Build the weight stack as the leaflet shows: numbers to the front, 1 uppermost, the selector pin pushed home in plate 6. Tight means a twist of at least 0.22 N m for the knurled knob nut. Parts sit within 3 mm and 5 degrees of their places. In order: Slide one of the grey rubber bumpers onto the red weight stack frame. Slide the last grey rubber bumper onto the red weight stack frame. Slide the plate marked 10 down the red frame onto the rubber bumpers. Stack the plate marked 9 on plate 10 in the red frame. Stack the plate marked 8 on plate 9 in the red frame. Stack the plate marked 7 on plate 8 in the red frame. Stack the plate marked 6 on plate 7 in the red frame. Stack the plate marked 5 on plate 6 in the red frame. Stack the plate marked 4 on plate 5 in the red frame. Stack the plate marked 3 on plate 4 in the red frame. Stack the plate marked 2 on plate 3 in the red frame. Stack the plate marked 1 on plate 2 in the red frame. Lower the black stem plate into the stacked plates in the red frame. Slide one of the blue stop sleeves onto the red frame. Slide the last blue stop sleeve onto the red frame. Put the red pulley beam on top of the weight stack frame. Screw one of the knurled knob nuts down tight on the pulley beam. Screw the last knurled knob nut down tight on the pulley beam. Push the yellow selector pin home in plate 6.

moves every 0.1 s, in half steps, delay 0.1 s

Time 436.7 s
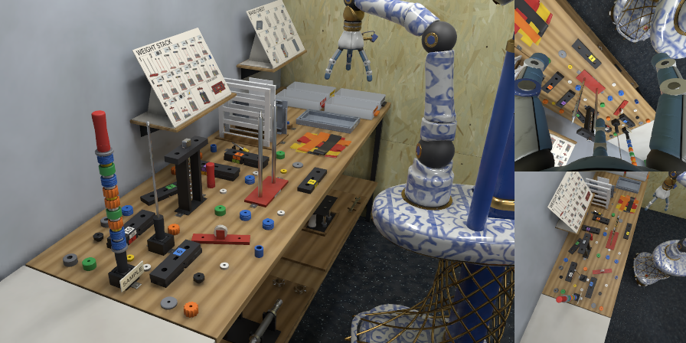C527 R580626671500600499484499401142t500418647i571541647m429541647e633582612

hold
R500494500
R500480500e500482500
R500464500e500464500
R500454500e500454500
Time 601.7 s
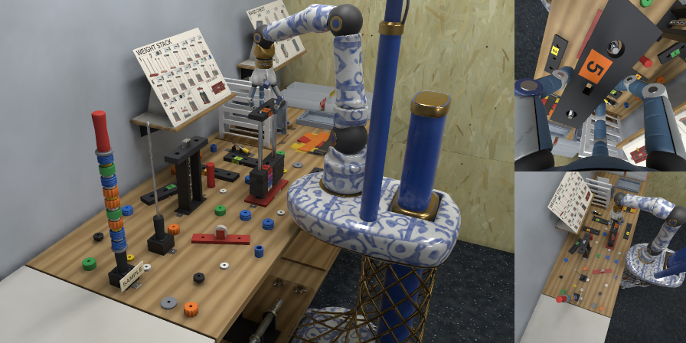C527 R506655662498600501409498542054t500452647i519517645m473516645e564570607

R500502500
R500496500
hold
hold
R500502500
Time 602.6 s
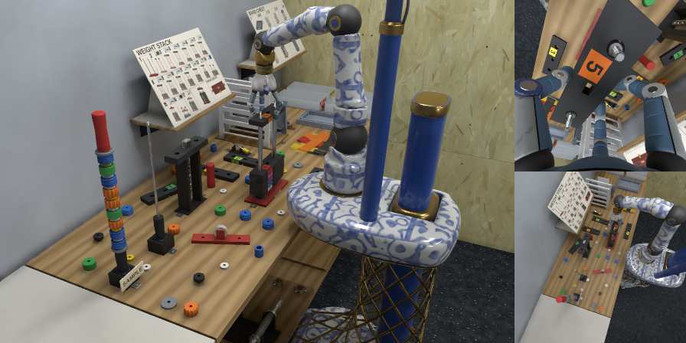C527 R506661662498600500409498541053t500452647i519516645m474515645e563570609

R500566502
R500572502e491512545
R500574502e489514547
R500576502
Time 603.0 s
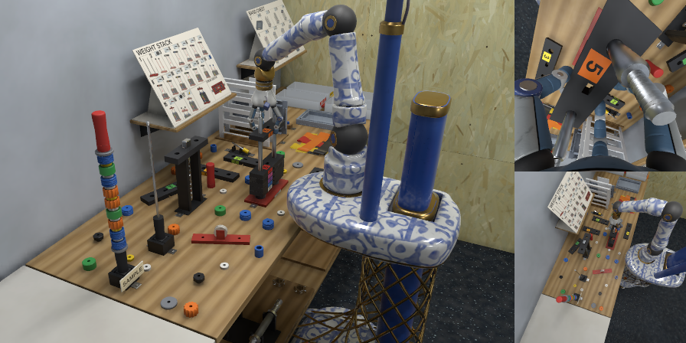C527 R506677662498600499409499541053t500451647i519516645m474515645e561572617

R500576502
R500572502
R500564502
R500552502
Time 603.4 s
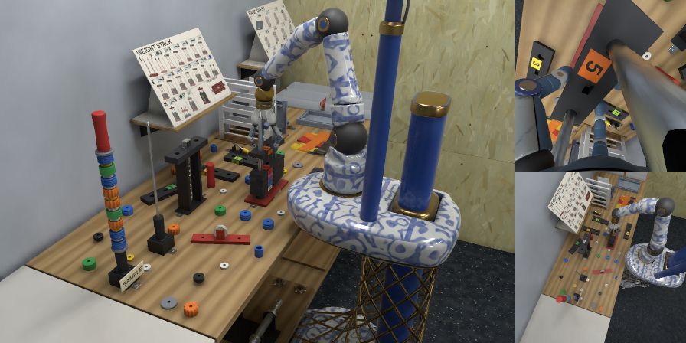C527 R506694662498600499409499542053t500451647i520516645m474514645e556576627

R500544502500500500500
R500528502
R500520502
R500508502502500500500
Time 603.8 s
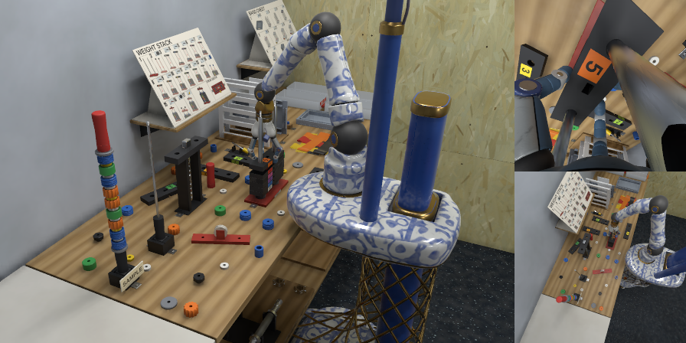C527 R506705662498600499409498542053t500451647i520515645m474514645e553580634

R500502500t500536489m502483495
R500498500
hold
hold
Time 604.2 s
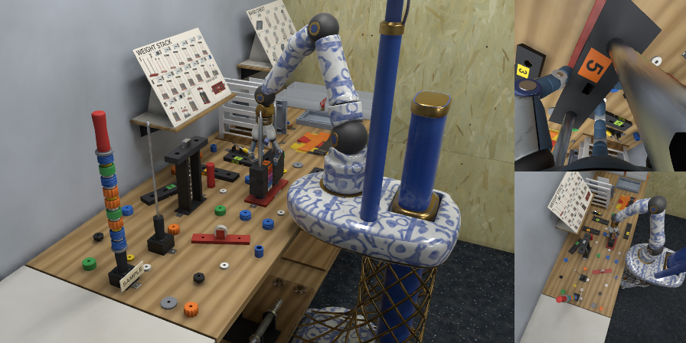C527 R506707662498600500409498542053t500451647i520515645m474514644e552580635

R498502500500500500500t500519497i496490497m502494499
Rt500500501i499500500m500500501
Rt500499500i501500500m499500500
Rt500499500i502500500m498500500
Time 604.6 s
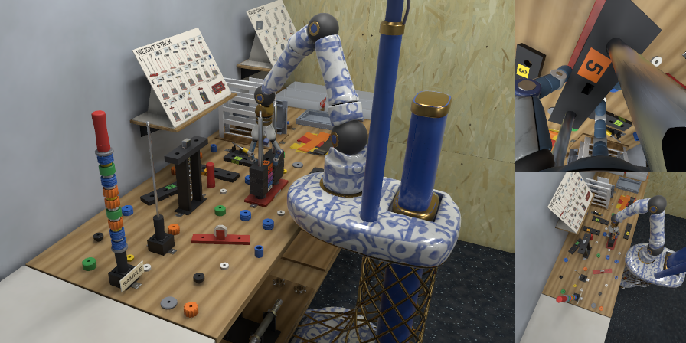C527 R506707662498600500409498541055t500449647i520516645m474515645e551580635

Rt500500499i503501500m497501500
Rt500499500i504501500m497501500
Rt500493500i514506501m487507501
Rt500492500i519508501m486508501
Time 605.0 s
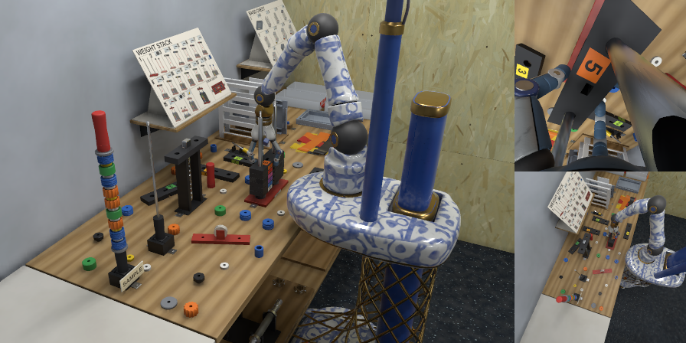C527 R506707662498600500409498542061t500446647i523517645m471516645e551581635

Rt500496500i517507501m488507501
Rt500501500
Rt500504500
Rt500505500i502500500
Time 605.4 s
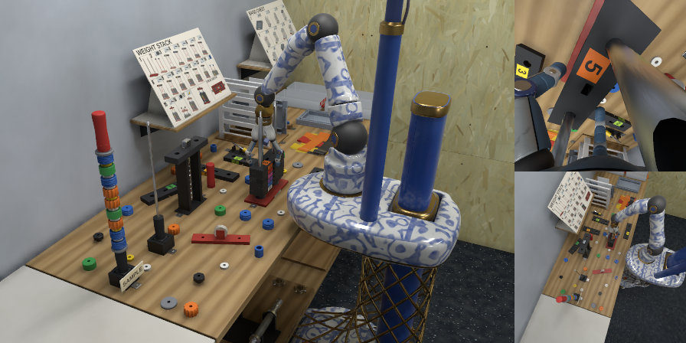C527 R506707662498600500409498542088t500442647i541525647m458524646e551581635

Rt500505500m499501500
Rt500505500i501500500
Rt500504500
R502498500t500496500i507504500m493504500
R502492500t500488500i512507500m489507501
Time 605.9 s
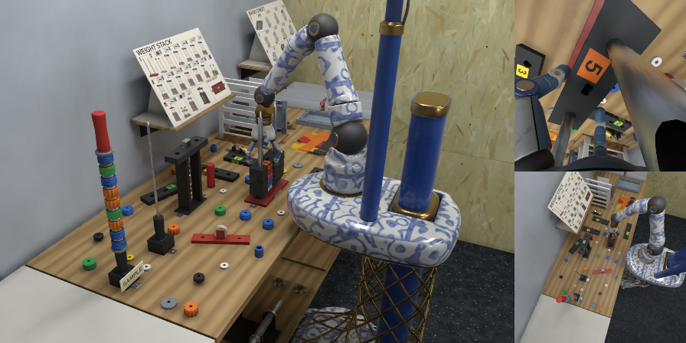C527 R506707662498600500409498542085t500448647i543525647m457525646e551581635

R502480500t500482499i515508500m486509500
R502464498t500489500m490506500
R502442498
R502418498
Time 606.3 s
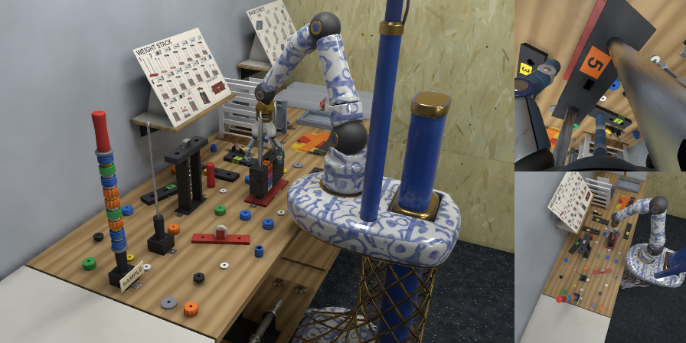C527 R506704662498600500409498542114t500433646i556532647m445532647e553579632

R502398498
R502382498
R500376498
R498376500
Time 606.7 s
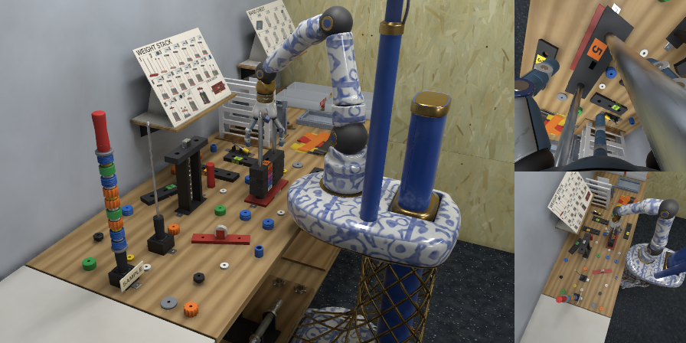C527 R507682662497600500409497542120t500431647i559534647m442534647e560572619

R491400511500508498500
R479438524500522498500
R467486543500536498500
R457534560502552498500
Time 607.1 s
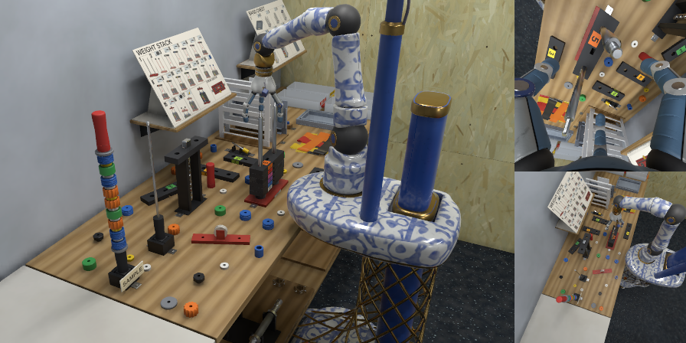C527 R505661664498600501412498548120t500431647i559534647m442534647e562570611

R452570571504566498500
R451588575506572501500e449544593
R453596575508574503500
R455600575508574503500
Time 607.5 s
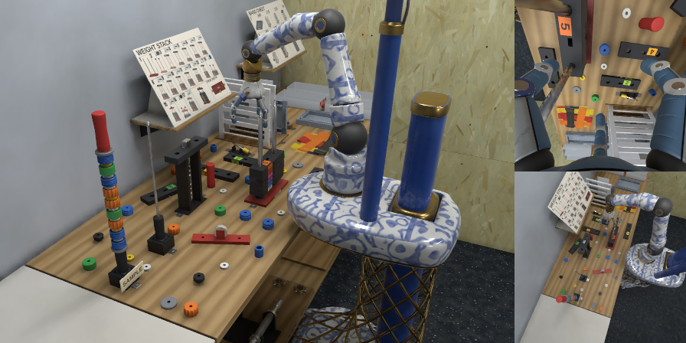C527 R496673678501600503441498581120t500431647i559534647m442534647e553577629

R456604572508574503500
R458606572510574503500
R460604570510572503500
R462604566509566505500
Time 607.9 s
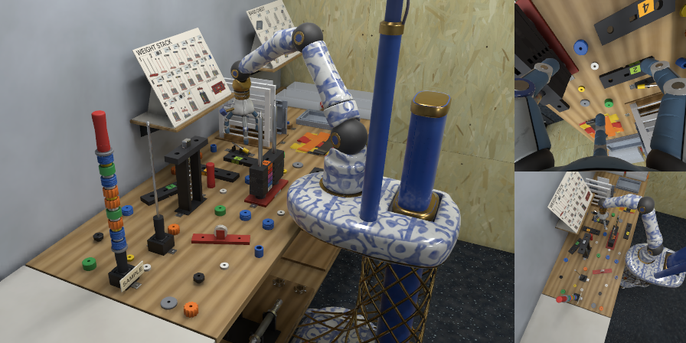C527 R487695693503600506491494599120t500431647i559534647m442534647e539591644

R467600557509556505500
R477590542508544505500
R485572526506528503500
R492552515506514503500
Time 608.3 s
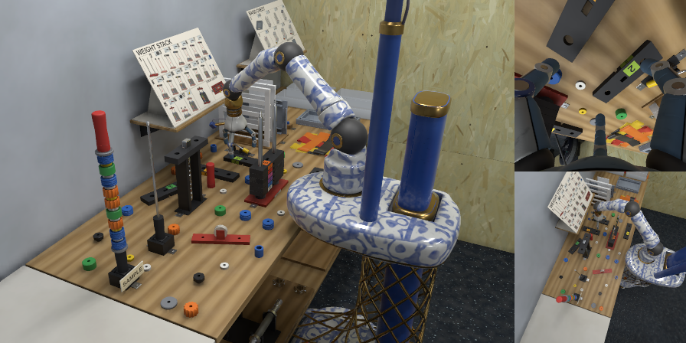C527 R480716705505599509533490594120t500431647i559534647m442534647e526608652

R497532506
R500514500
hold
R500500500500500500500
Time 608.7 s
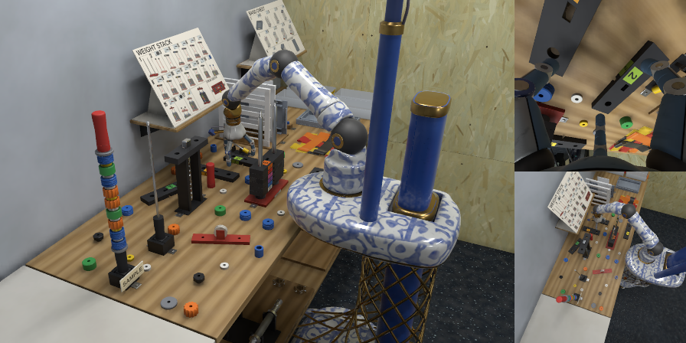C527 R479723707505599511539488591120t500431647i559534647m442534647e523613653

hold
hold
R500506496500502500500
R501512494500504500500
R501522492500506500500
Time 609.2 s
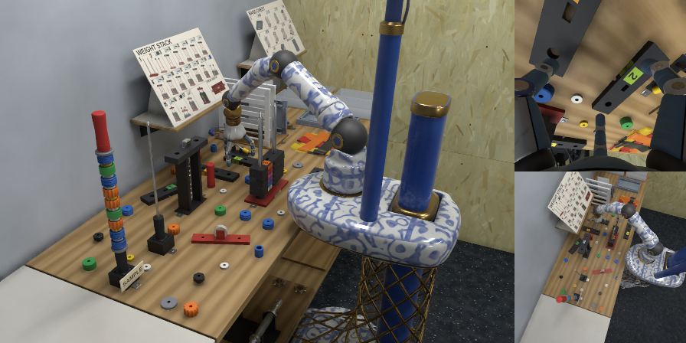C527 R479724707505599511539488591120t500431647i559534647m442534647e523613653

R501528490500508500500
R499532488500508500500
R499532490500506500500
R502526496e499514508
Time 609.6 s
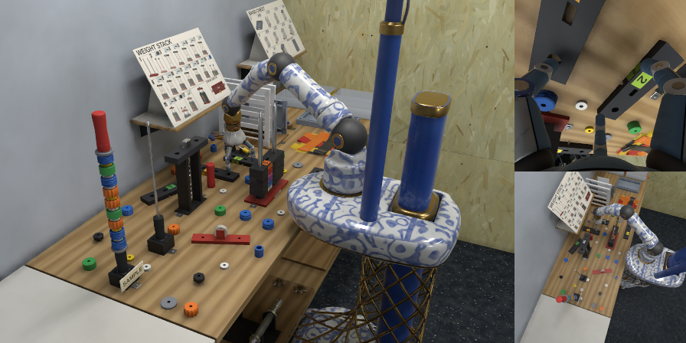C527 R479729705506599511544488589120t500431647i559534647m442534647e521615653

R504516498
R508510499
R512504497
R518502498
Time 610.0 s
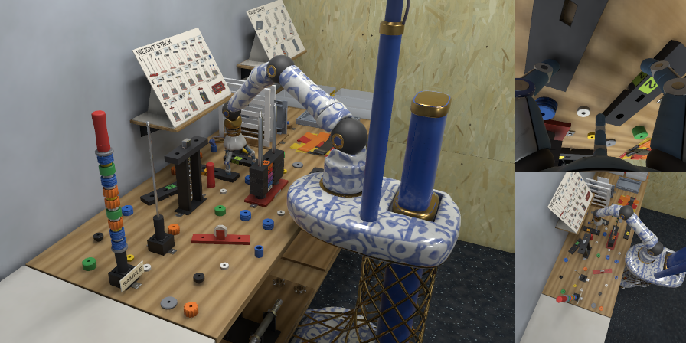C527 R480734704506599511545488588120t500431647i559534647m442534647e521617654

R523500496500500500500t500501500
R521500496
R516500498t500502500
hold
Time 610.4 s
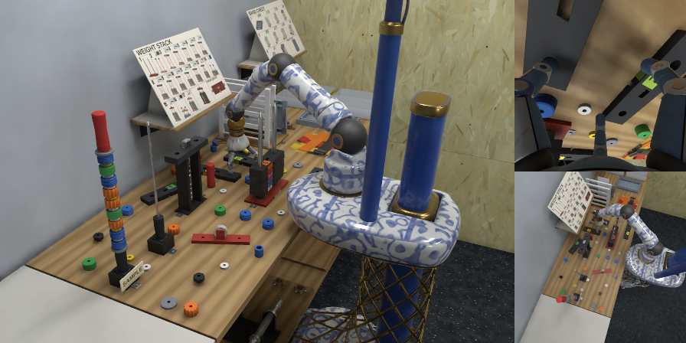C527 R483734704505599511546488588121t500431647i559534647m442534647e522615654

hold
Rt500502500
hold
Rt500502500
